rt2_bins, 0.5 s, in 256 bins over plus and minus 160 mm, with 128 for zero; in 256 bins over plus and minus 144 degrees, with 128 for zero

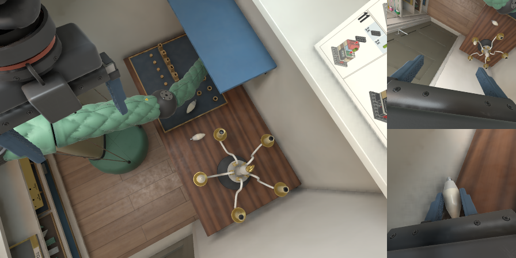R 946 170 44, 77 -44 -47, -60 -74 -30, 34. L 464 -312 933, -6 -29 -96, 83 51 -20, 110. Base. Camera 601 -399 1215, 5 24 -97, 99 -11 2

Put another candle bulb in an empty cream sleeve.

0 63 77 160 129 128 128 186 128 126 128 128 128 128 0 128 128 128
